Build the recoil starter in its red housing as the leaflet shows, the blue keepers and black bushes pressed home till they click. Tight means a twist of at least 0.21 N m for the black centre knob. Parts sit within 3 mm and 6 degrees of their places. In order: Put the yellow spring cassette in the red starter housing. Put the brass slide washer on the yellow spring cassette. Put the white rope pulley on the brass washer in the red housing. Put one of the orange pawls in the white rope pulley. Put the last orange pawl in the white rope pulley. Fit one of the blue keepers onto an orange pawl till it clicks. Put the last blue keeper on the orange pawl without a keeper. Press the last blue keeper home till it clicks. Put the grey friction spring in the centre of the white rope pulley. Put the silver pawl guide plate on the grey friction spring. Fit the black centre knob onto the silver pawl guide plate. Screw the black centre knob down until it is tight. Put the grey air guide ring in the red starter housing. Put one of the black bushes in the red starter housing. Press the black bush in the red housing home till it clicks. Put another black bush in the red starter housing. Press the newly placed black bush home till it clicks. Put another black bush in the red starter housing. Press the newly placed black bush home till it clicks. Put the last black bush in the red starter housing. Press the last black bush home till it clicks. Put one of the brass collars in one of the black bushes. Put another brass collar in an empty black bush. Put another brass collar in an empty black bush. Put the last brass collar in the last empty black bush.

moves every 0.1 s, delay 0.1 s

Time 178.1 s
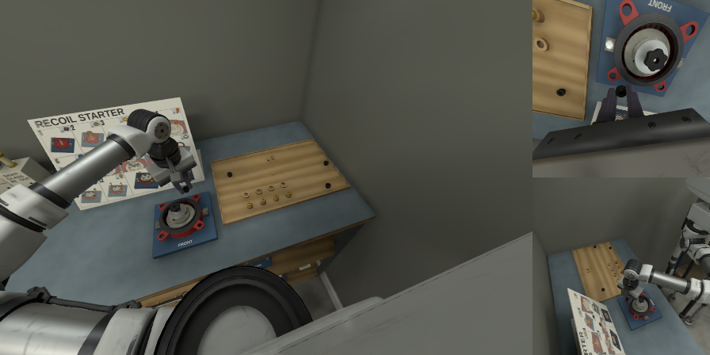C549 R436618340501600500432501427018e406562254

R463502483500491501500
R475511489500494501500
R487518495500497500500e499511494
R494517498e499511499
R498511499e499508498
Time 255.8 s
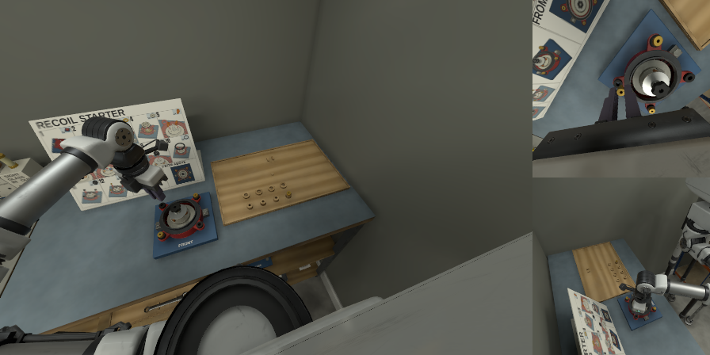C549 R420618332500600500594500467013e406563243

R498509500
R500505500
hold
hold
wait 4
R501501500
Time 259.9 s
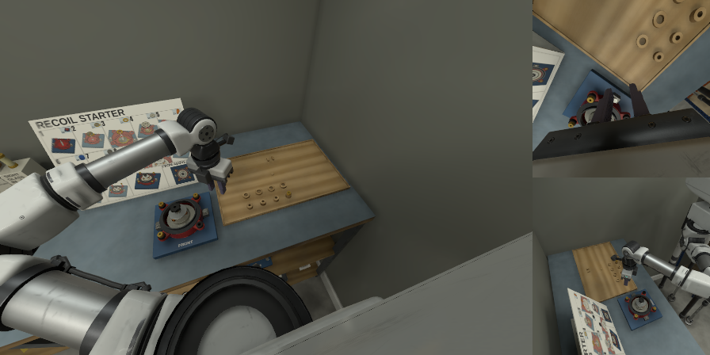C549 R467618340500600500594500465029e408559268

R553507509
R553507509500501500500
R553507509
R553507509
R553508509500501499500
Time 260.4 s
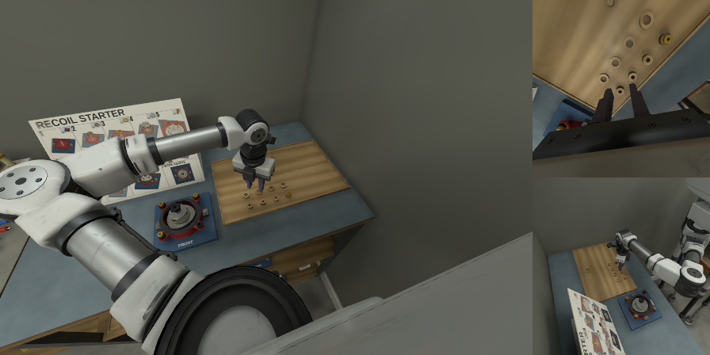C549 R496622345500600500593500464029e418557294

R549509508
R544511507e528508535
R534513506
R524514504
R514512502
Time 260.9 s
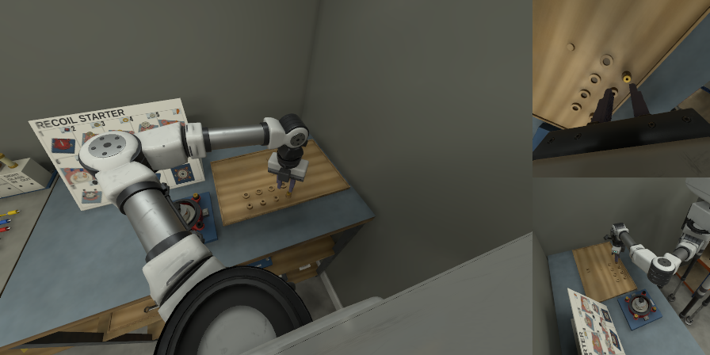C549 R519628348500600500593500463029e434560314

R506508501
R501504501
hold
R500500500
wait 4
R500505500
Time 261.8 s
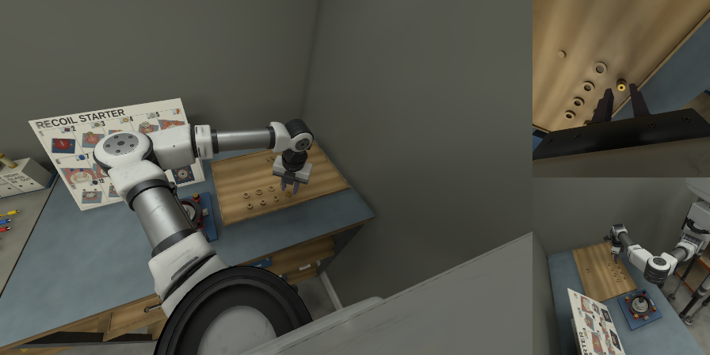C549 R521631349500600500593500463029e437562317

R500510500
R500511500
R500510500
hold
hold
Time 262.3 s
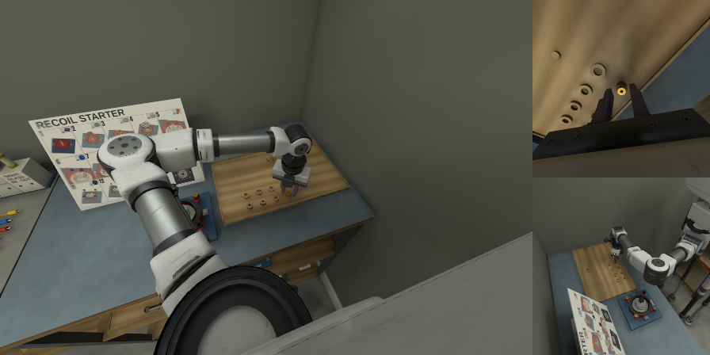C549 R521635349500600500593500463029e437564318

R501500500
R500500500500500500471
R500500500
hold
hold
hold
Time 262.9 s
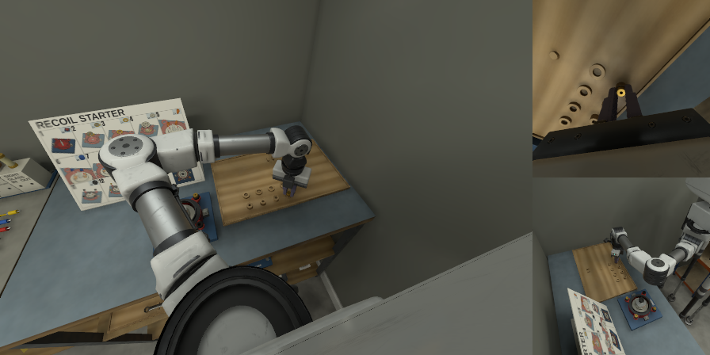C549 R521636349500600500593500463014e437564318

hold
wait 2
R500494500
R499486500
R495479498
R489476494
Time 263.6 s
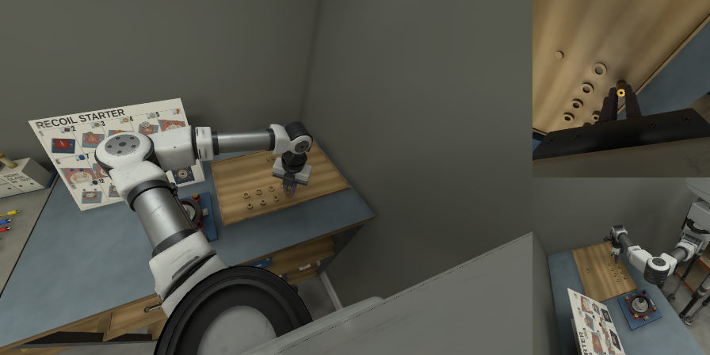C549 R521632349500600500593500463014e437562317

R475478487
R461482481
R453486477500499500500
R451490476
R451493476e468502447
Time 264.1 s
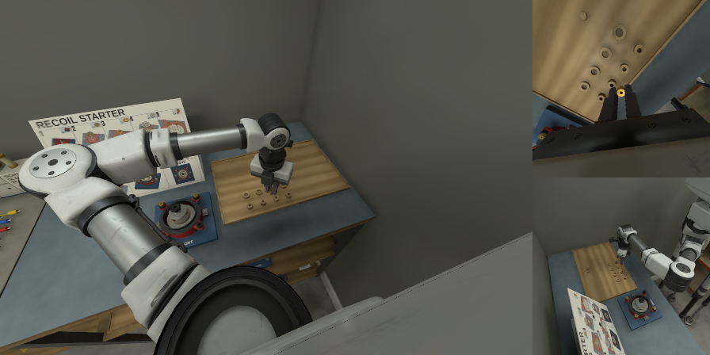C549 R503621340501600501593500464014e424557302

R451493476499499501500e471505445
R451493476e476503442
R451493476500499500500
R451494476500499500500
R451495476499499501500
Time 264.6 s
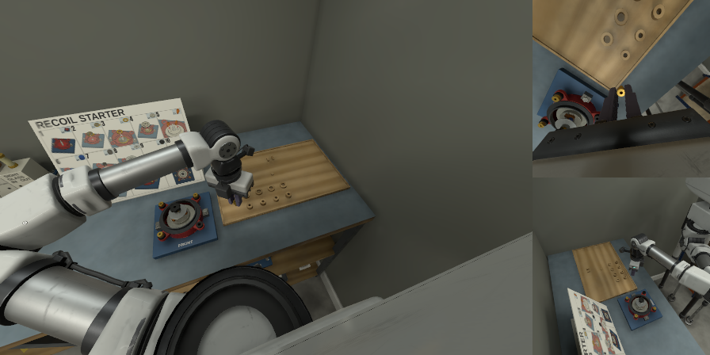C549 R476617327501600501594499466014e409558270

R454497478499499501500
R459501480
R467507484
R477511488
R488512494
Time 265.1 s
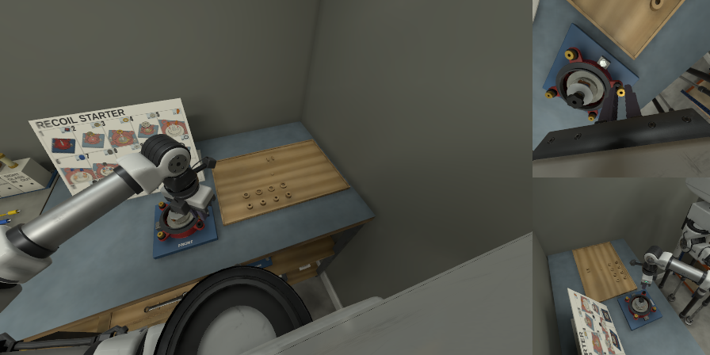C549 R454618316501600500594500467014e406562241

R496510499
hold
hold
R500500500
hold
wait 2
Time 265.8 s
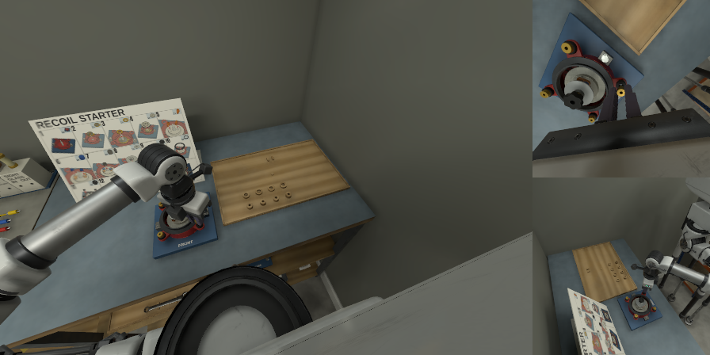C549 R453622316500600500594500466014e407564238

hold
R500501500
R499502500
R499503500
R500504500500499500500
R500505499
R500505499
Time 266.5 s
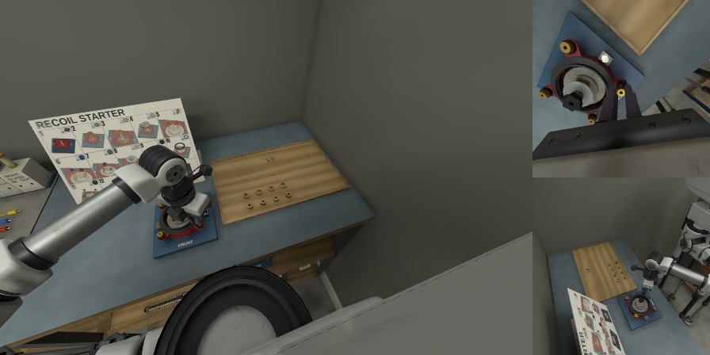C549 R452623316500600500594500467014e406565237

R500503500
hold
hold
R500504500
R500508500
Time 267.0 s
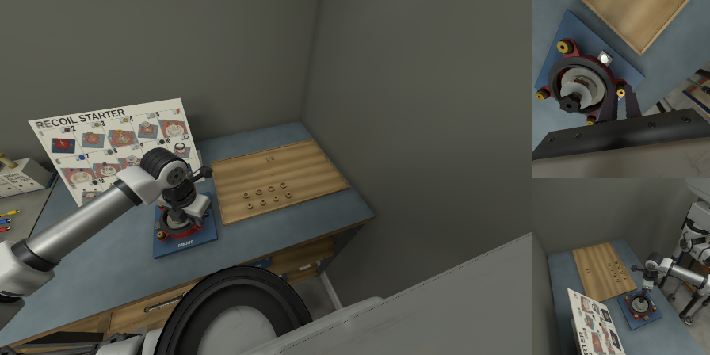C549 R452624315500600500594500467014e406566237

R500506500
R500502500500500500510
R500501500500500500507
hold
hold
R500501500
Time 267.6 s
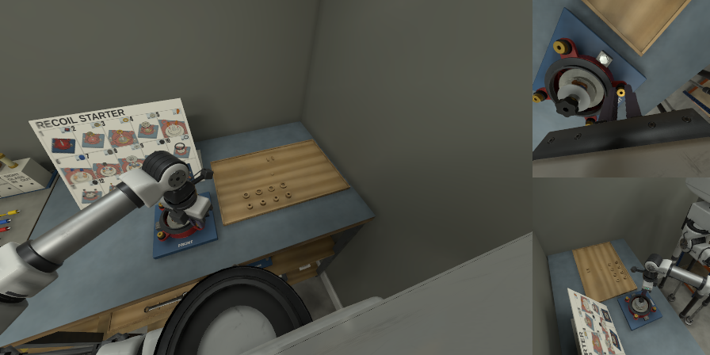C549 R452626315500600500594500467019e406567237

hold
hold
hold
R500494500
R500487500
R500477500
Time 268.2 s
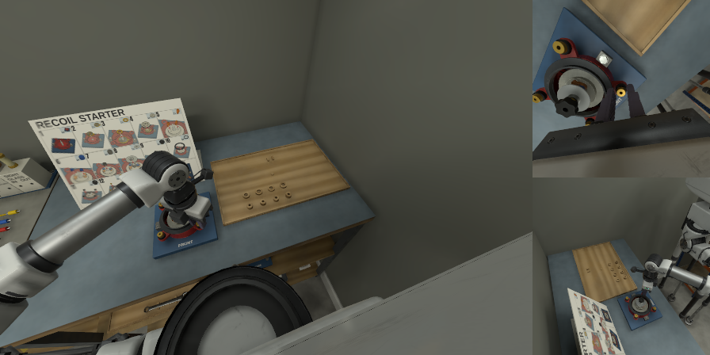C549 R452625315500600500594500467021e406566237

R500468500e501488499
R500462500
R500460501500500500540
R499460502500500500540
R498460505500500500540
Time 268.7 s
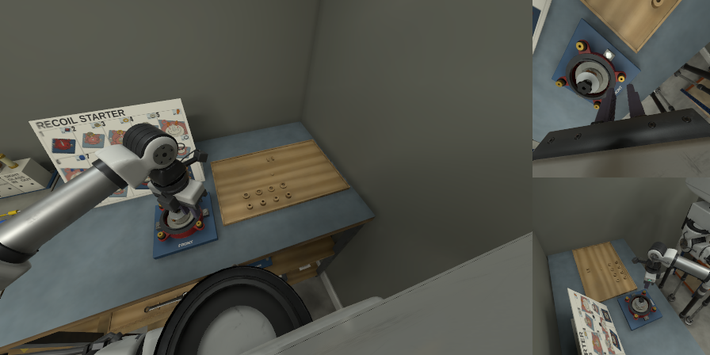C549 R452608316500600501595500467021e407559237

R495463511500500500540
R492467516500500500540
R490475517499500500540
R491484516499500500540
R493491512500500500531
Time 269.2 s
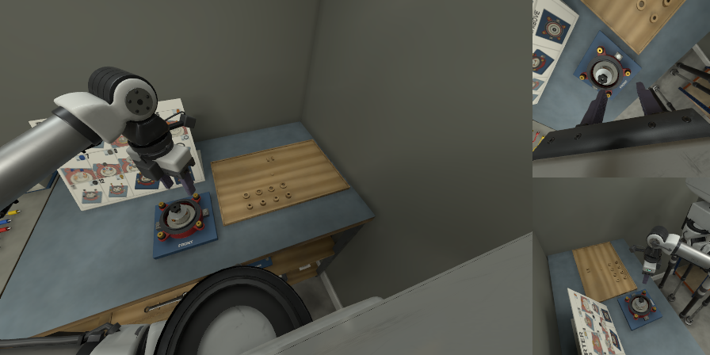C549 R449590322500600500595500467059e409549243

R495495508
hold
hold
hold
hold
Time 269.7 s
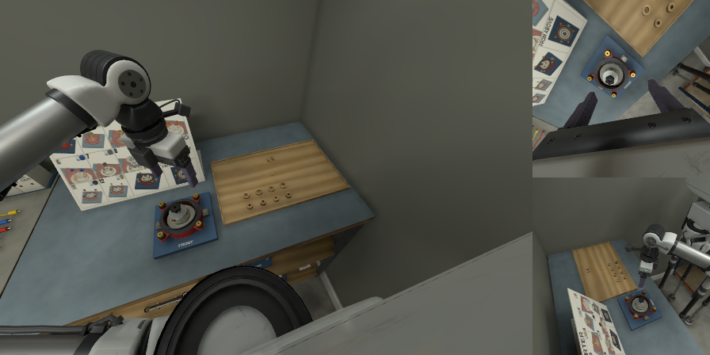C549 R447587325500600500595500467090e409548246

hold
hold
R500500501
hold
R500500500
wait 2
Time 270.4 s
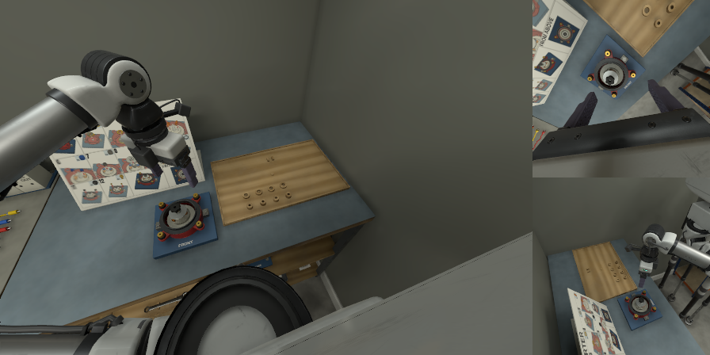C549 R447587325500600500595500467090e409548246

hold
hold
hold
hold
hold
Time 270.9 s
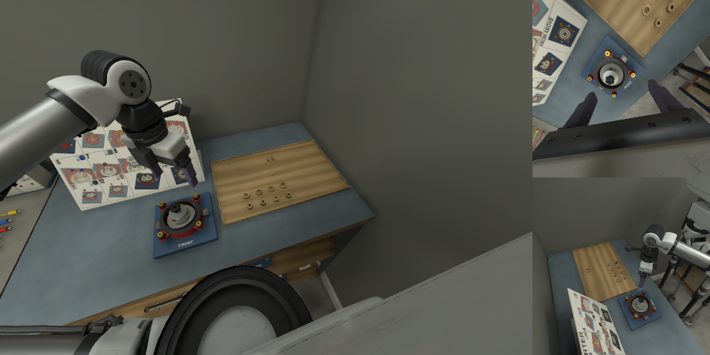C549 R447587325500600500595500467090e409548246

done
